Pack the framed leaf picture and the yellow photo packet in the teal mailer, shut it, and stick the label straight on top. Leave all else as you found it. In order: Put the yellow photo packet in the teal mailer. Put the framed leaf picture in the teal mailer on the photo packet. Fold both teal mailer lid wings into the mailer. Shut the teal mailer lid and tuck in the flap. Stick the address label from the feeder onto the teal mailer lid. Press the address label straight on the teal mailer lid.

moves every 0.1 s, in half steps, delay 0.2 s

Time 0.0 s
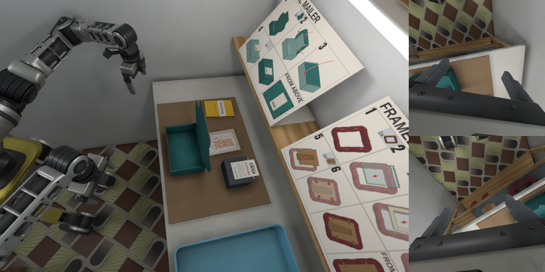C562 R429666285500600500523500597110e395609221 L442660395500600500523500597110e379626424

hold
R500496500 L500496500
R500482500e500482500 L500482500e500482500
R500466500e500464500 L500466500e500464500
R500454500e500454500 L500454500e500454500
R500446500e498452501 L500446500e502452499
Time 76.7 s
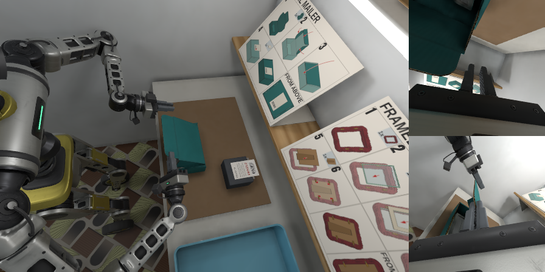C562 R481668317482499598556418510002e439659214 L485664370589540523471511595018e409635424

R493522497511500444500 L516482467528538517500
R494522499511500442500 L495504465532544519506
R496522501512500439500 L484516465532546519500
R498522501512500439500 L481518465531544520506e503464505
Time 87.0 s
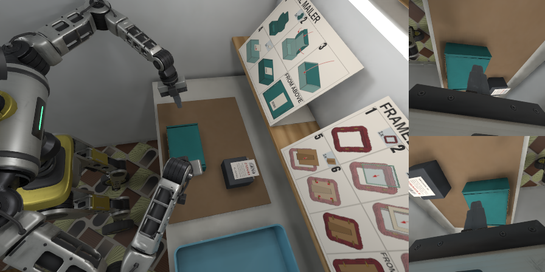C562 R501673302518593532405524483000e462638221 L488673376528593477595476518000e413608427

hold
B501500496
B504500485
B507500471
R502502496 L503500498 B510500457
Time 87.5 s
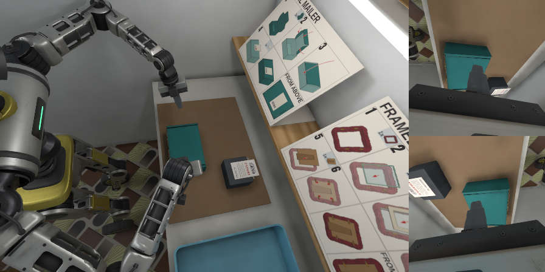C562 R501673301518593532404524483000e461638221 L488673375528593477595475517000e413608427

B513499446
B515499437
L502502499 B516499431
R499500498 B516499428
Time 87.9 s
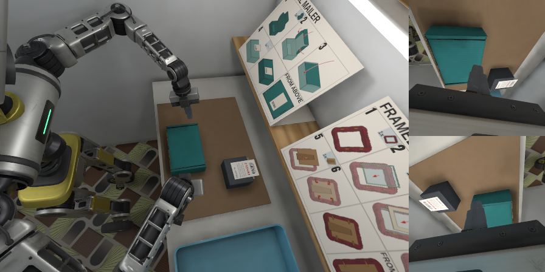C562 R504673284522593529403524497000e454638211 L502673359524593473597476503000e432608422

B516499428
B516499432
B515499439
R501500502 B512499448
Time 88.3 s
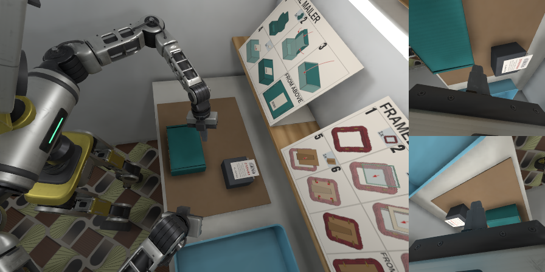C562 R503673258528593524405524518000e439638198 L517674331518593468595476482000e462608408

B509500460
L498498501 B506500473
L499498503 B503500488
R502500503 L501500504
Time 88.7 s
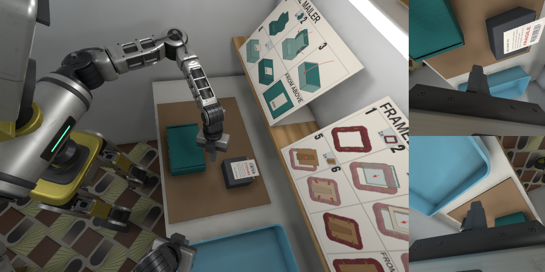C562 R499673241531593519408524532000e426638190 L524674311513593466592476468000e483608394

L499500503
hold
hold
L508504502495490506510
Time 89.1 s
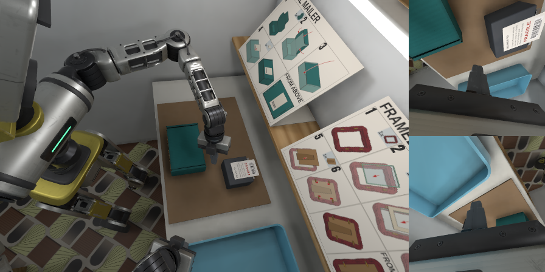C562 R499673240531593519409524533000e424638189 L525673311513593466591476468000e485608392

L516506506488476511509
L527510511481464515500
L534510511476456521504
L538514513472452524500
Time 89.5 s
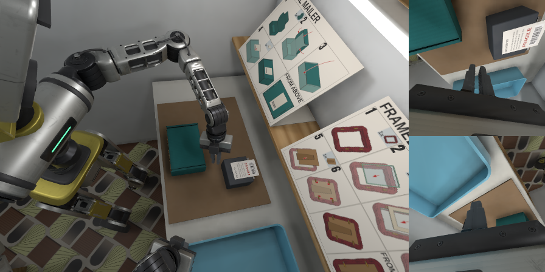C562 R499673240531593519409524533000e424638189 L527674311512592462596479480008e485610393

L540514512472450524505
L540514512474450522500
L540512512474450522505e496516505
L541512513472450524500e495514506
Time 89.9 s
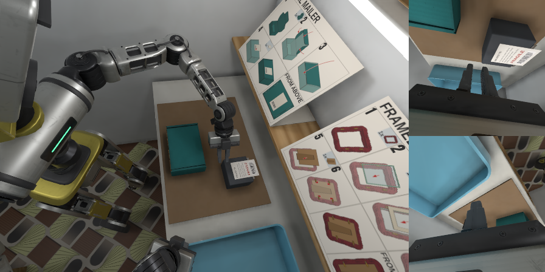C562 R499673240531593519409524533000e424638189 L536677314512585449598497519018e483615396

L541512513472450524505
L541512513474450522500
L543512514474450522505
L542512515472450524500
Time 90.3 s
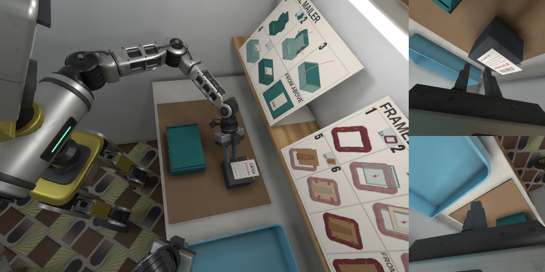C562 R499673240531593519409524533000e424638189 L544680316519576438583521552028e482619397

L542512515472450524505
L543514517474450522500
L542512515474450522506e501512494
L542514515474450522500e503506493
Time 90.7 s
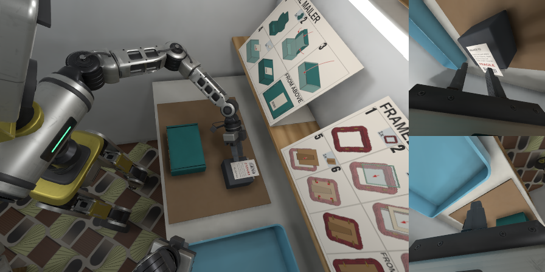C562 R499673240531593519409524533000e424638189 L554683320531568433552547571038e481624397

L543514517474450522504e503510491
L541514518474452522500e505508489
L538512517476454521503
L532508515480464516500
